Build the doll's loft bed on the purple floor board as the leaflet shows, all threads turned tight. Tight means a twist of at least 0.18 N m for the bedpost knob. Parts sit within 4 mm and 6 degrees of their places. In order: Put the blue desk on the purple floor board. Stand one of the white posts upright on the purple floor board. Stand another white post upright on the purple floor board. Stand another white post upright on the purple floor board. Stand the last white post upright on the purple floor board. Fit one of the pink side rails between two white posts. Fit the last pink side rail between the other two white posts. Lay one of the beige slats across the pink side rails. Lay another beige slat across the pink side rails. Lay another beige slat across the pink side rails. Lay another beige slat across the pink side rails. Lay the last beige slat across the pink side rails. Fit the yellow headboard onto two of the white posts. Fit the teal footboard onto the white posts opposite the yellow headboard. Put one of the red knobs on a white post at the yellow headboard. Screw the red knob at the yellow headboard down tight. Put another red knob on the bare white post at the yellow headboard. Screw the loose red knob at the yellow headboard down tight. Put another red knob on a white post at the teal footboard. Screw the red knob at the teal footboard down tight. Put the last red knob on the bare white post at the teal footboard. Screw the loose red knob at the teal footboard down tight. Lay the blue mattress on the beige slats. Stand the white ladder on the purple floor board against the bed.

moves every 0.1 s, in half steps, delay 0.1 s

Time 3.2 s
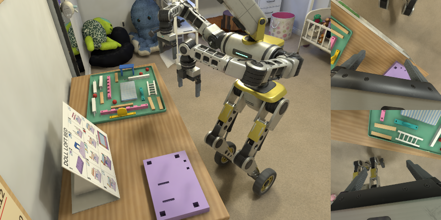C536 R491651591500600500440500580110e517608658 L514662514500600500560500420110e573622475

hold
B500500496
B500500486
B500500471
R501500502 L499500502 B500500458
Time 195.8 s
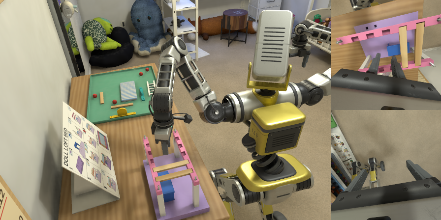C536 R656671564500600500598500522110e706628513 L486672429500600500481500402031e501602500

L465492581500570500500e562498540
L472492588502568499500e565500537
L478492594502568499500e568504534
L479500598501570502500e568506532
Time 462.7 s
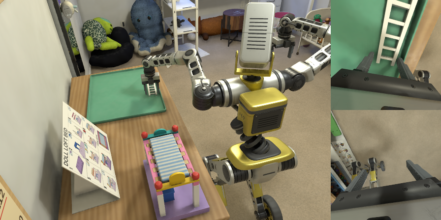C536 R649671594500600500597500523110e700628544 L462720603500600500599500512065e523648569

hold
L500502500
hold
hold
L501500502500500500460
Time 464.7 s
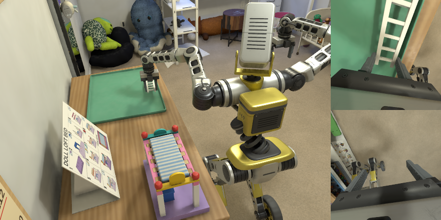C536 R649671594500600500597500523110e700628544 L461710598500600496599500513053e524643568

L481466380474498495500
L483466378474498495500
L483466378474498495500
L481466378474498495500
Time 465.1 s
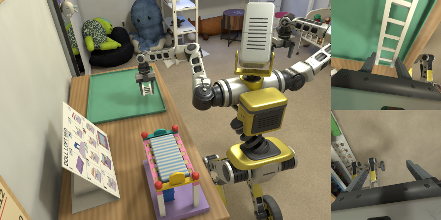C536 R649671594500600500597500523110e700628544 L457702573504598479599500515053e525639567

L481468378474498495500e481486493
L481468378474500495500
L481468378474500497500
L481470378474498497500
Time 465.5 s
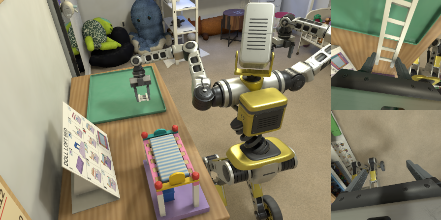C536 R649671594500600500597500523110e700628544 L453695546507592461599499516053e521636565

L480470377472498498500
L482478382474498497500
L485504415480500497500
L489532449487500498500
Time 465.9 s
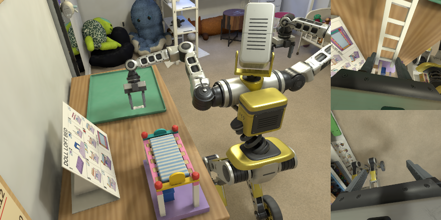C536 R649671594500600500597500523110e700628544 L450689520510583445598500518053e514636565

L494542481
L496538501498500501500
L498524507
L499512504
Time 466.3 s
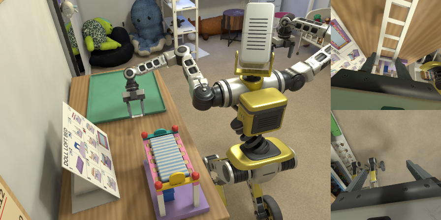C536 R649671594500600500597500523110e700628544 L448696514511579440598500518053e511641565

L501504502
L501502502
hold
hold
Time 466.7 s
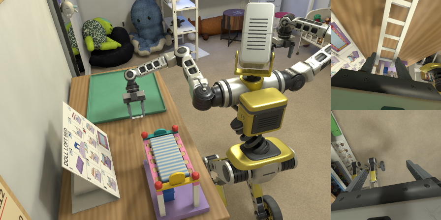C536 R649671594500600500597500523110e700628544 L448698514511579440598500518053e511642566

L498502509500500500509
L496504516
L495494520507500502500
L496480522516498504500
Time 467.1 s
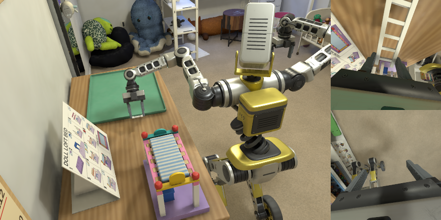C536 R649671594500600500597500523110e700628544 L448698516511579440598500518053e511643566

L494468531524500503509
L493462540531500506500
L492458552537500506500
L489458562540500507500
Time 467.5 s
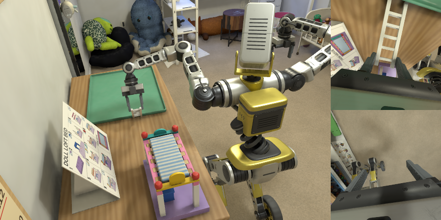C536 R649671594500600500597500523110e700628544 L446691524508590457598500519054e512634563

L487464569542500507500
L488470572542500507500
L488480566535500506500
L491488555529500506500
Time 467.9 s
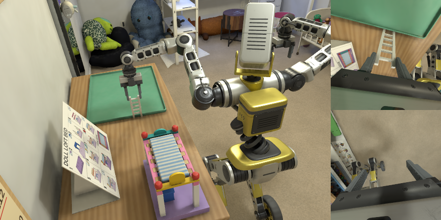C536 R649671594500600500597500523110e700628544 L444683539503599486598500518054e513623558

L492494538522500504500
L495496524515500502500
hold
hold
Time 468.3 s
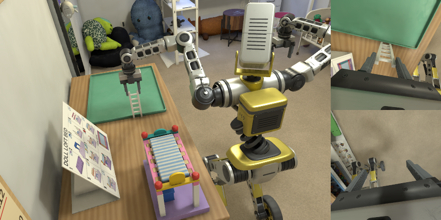C536 R649671594500600500597500523110e700628544 L442682547501600500598499518054e513619555

hold
hold
L500480500500500500490
L501458498500496500500
L509442489501484502500
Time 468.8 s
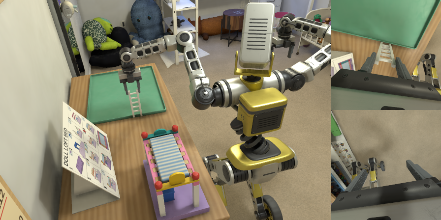C536 R649671594500600500597500523110e700628544 L442679547501600500598499519053e513618555

L519442478501468502500
L529452462501450502500
L536466452501436502500
L539472449501430502500
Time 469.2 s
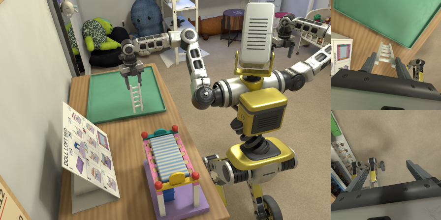C536 R649671594500600500597500523110e700628544 L447668540498600501588501547053e518615554

L537472449501428502500e528498502
L539472449501428502500
L539470449502428501500
L539472449502428501500
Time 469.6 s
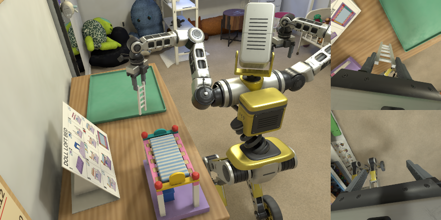C536 R649671594500600500597500523110e700628544 L456661529496600501551501586053e524615554

L537472449502430501500
L537472449502430501500
L539472449502428501500
L539472449504428501500
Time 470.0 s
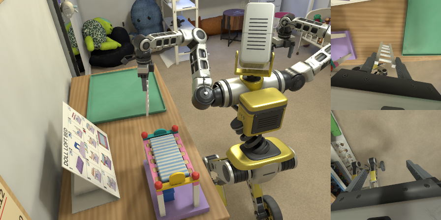C536 R649671594500600500597500523110e700628544 L464655518494600501498499600053e527616555

L539472449504430501500
L539472447504430501500e491496497
L537472448504430501500e488494495
L537472449507428502500
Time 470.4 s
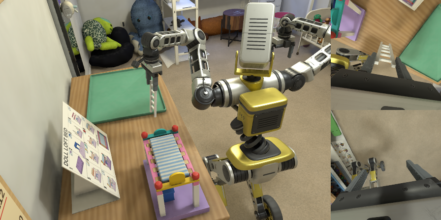C536 R649671594500600500597500523110e700628544 L473649506492600501446495584053e526616555

L539472449507428502500
L539472449506430500500
L537472449506430500500e471486486
L537472449507430502500e489474476
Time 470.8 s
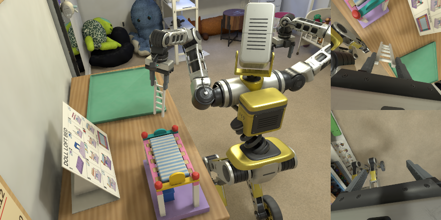C536 R649671594500600500597500523110e700628544 L482642495489599501410490543053e520615554

L539472449509430502500e488472472
L539472447509430502500e471476471
L537472448508430500500e464478471
L537472449508430500500e484472465
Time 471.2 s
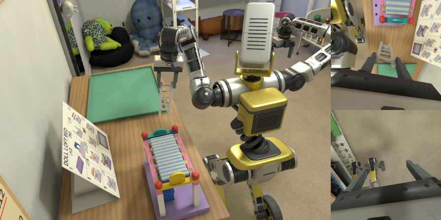C536 R649671594500600500597500523110e700628544 L489637485487599502401487496053e516609548

L539472449511430501500e486470460
L539472449511430503500e471474457
L537474449511430501500e462476455
L537482449511430501500e463478451
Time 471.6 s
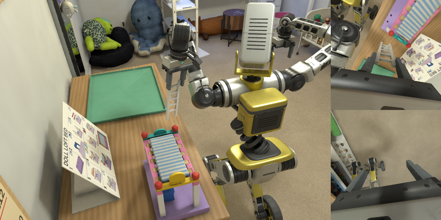C536 R649671594500600500597500523110e700628544 L499630472484599502421489439053e511603539

L539492447511430501500e464482448
L539510447513430500500e461486447
L537532449513430500500e460490449
L535566454511436501500
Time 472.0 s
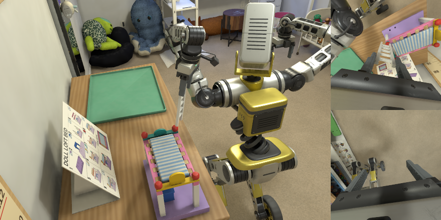C536 R649671594500600500597500523110e700628544 L507630461482598502465496407053e503599528

L531594457510444499500
L525608457508454500500
L522612454506462500500
L518606442506466500500
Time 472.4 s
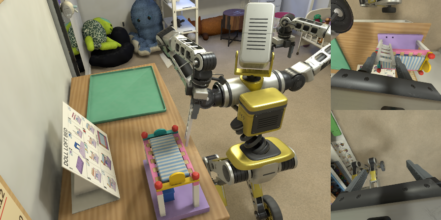C536 R649671594500600500597500523110e700628544 L514651451480598502505503400053e494598516

L514594440506472500500
L503566482502482499500
L491540532
L479528535
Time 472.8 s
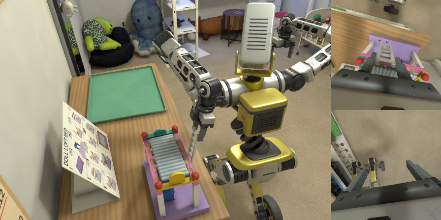C536 R649671593500600500597500523110e700628544 L516669444480598502523507403053e491597502

L476526511e474518504
L483520499502500501500e479512492
L489510499
L496504499
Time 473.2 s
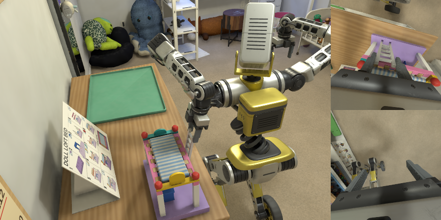C536 R649671594500600500597500523110e700628544 L512674447480598502523507403053e486600505

hold
L500500500
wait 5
L502502499499500498500
L502506501501500496500
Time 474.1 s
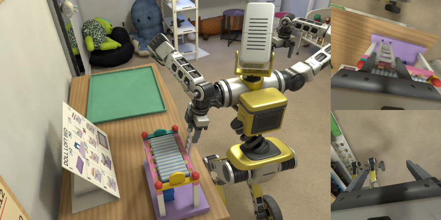C536 R649671594500600500597500523110e700628544 L511674447480598502523507403053e486600505

L502508501
L500508500
L500508500
L502508499
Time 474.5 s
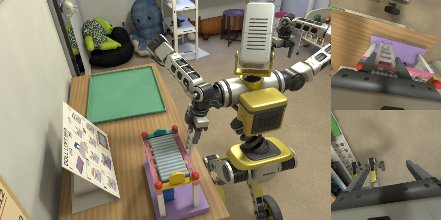C536 R649671594500600500597500523110e700628544 L512675447482598503523507403053e485601504

L505506496
L507502496
L501502498499500496500
L492504500497500490500
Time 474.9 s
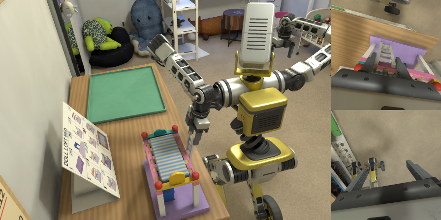C536 R649671594500600500597500523110e700628544 L513677447481598503523507403053e485600503

L474506505494500479500
L463506509492500471500
L473504508494500479500
hold
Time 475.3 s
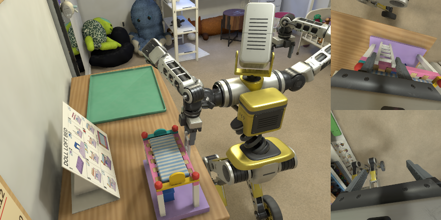C536 R649671594500600500597500523110e700628544 L507678448494600500523501403053e477609510

hold
hold
L500506500
L500510500
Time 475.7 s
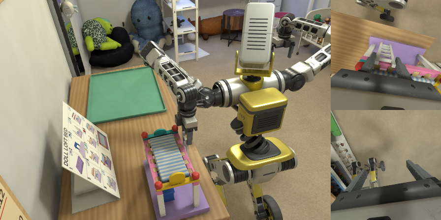C536 R649671594500600500597500523110e700628544 L506678448497600499523500403053e476611512

L500512500
L500510500
hold
hold
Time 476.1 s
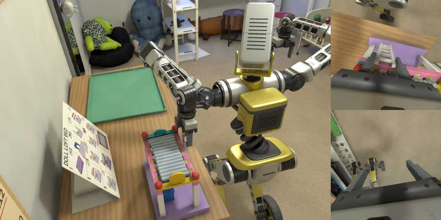C536 R649671594500600500597500523110e700628544 L506680448497600499523500403053e475611512

L500502500500500500515
hold
hold
L500500500
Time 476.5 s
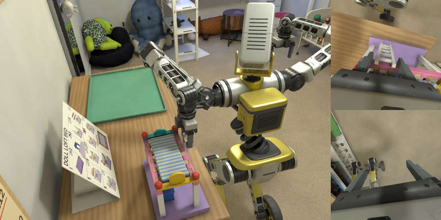C536 R649671594500600500597500523110e700628544 L506680448497600499523500403068e475611512

L500496500
L500482500
L502466499
L502450501
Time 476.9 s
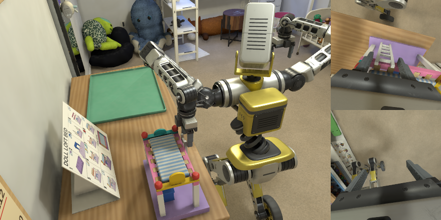C536 R649671594500600500597500523110e700628544 L506678448497600499523500403068e476611512

L501436502
L500420500
L500414500
L500428500
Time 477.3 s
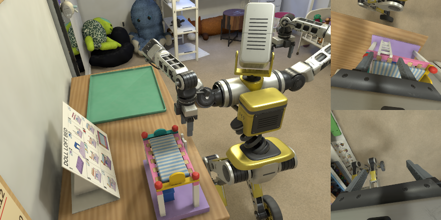C536 R649671594500600500597500523110e700628544 L507664449497600499523499403068e478609515

L500450500
L500474500
hold
hold
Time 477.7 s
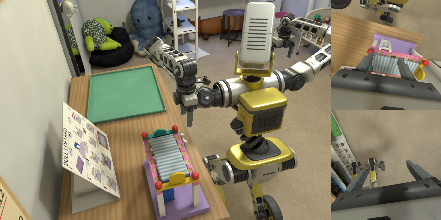C536 R649671594500600500597500523110e700628544 L507653449497600499523500403068e480607515

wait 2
L498518499500500500497
L495538497499500498500
L493558498501500496500
L491572498501500496500
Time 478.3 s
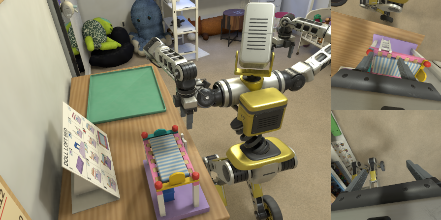C536 R649671594500600500597500523110e700628544 L506657448497600499523500403068e479608515

L491574497501500498500
L493566498499500498500
L498552499499500498500
L500536500
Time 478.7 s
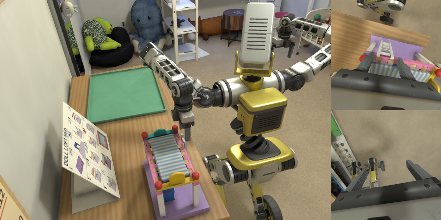C536 R649671594500600500597500523110e700628544 L504672448500600500523500403065e474613513

L500522500
L500512500
hold
hold
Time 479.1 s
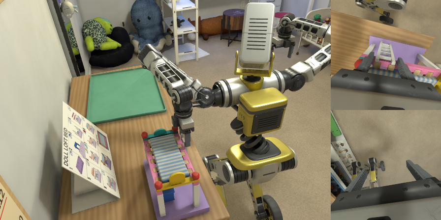C536 R649671594500600500597500523110e700628544 L504678448501600500523499403065e473614513

hold
L500500500500500500460
L500500500500500500460
L500500500500500500460
L500500500500500500490
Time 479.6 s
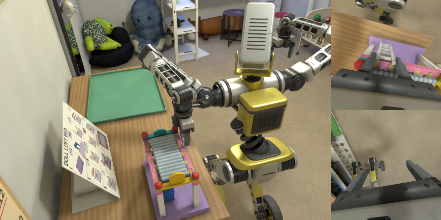C536 R649671594500600500597500523110e700628544 L504678448501600500523499403053e473614512

L500500500500500500490
L500500500500500500490
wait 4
L502500501501500502500
L507500502499500504500
L509502502500500506500
L507502502499500504500
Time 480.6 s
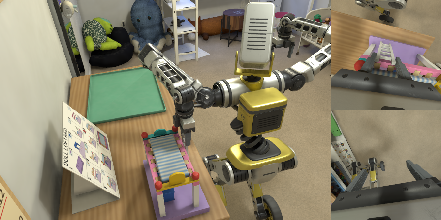C536 R649671594500600500597500523110e700628544 L505678448498600499523499403053e474613512

hold
hold
hold
L500502500500500500512
hold
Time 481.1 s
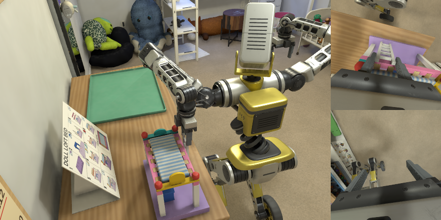C536 R649671594500600500597500523110e700628544 L506678448497600499523499403053e474612512

hold
hold
hold
hold
hold
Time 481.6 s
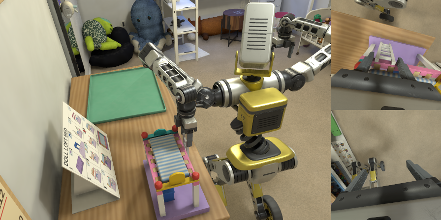C536 R649671594500600500597500523110e700628544 L506678448497600499523499403065e474612512

hold
L500484500e507492504
L500468500
L500454500
L500442500
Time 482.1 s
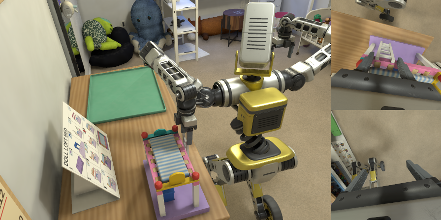C536 R649671594500600500597500523110e700628544 L506675448497600498523499403065e475611513

L500428500
L500422500
L500434500
L500454500
